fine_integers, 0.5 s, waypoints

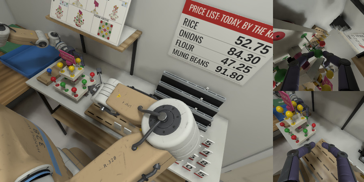R 412 4 1071, 45 62 -64, 81 -59 0, 17, tips 0 -17 146, 0 17 146. L 473 245 989, -1 -95 -30, 77 -20 60, 21, tips 0 19 146, 0 -19 146. Base. Camera 118 -365 1617, 55 32 -77, 62 -78 12
41204,362,107072,-22677,-11492,-10591,1702,0,-1700,14566,0,1662,14639,47319,24545,98903,17405,8163,-6127,2065,0,1863,14562,0,-1861,14646,0,0,0

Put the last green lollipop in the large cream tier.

41209,365,107067,-22678,-11490,-10587,1732,0,-1724,14526,0,1683,14648,47384,24518,97766,17404,8164,-6127,612,0,1012,14257,0,-553,14218,-4,-4,-4
